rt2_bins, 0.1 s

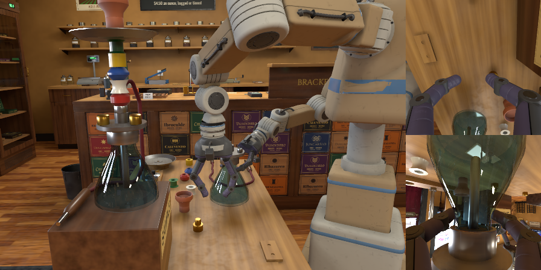R 403 140 121, 30 83 -47, -94 34 0, 48, tips 0 -32 146, 0 33 147. L 320 416 151, -2 -3 -100, 92 40 -4, 35, tips 0 26 146, 0 -26 146. Base. Camera -4 1048 462, 48 -85 -22, -87 -49 -1

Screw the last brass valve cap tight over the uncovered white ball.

0 128 128 128 128 128 128 187 128 128 128 128 128 128 120 146 119 128 127 150 184 128 128 128 128 128 128 128 128 128
